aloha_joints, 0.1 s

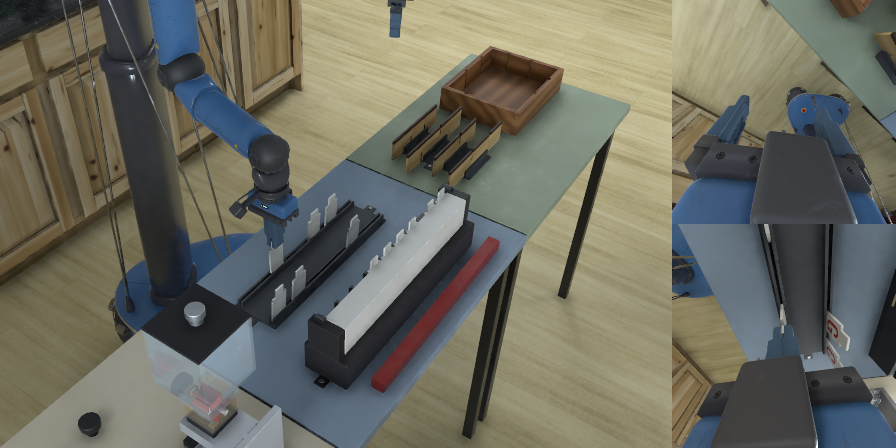R joints 44 -9 98 0 -90 -105, 295 -425 104, 0 0 -100, 87 -49 0, 3. L joints 23 17 86 0 -103 -23, 501 395 202, 0 0 -100, 0 -100 0, 94. Torso joints 845. Base. Camera 552 -1627 1202, -8 75 -65, 99 11 0
[0.404, 0.291, 1.499, 0.000, -1.790, -0.404, 1.00, 0.774, -0.149, 1.718, 0.003, -1.573, -1.837, 0.03, 0.845, 0.000, 0.000, 0.000]

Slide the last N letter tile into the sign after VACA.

[0.404, 0.291, 1.499, 0.000, -1.790, -0.404, 1.00, 0.776, -0.155, 1.853, 0.003, -1.703, -1.839, 0.00, 0.845, 0.000, 0.000, 0.000]
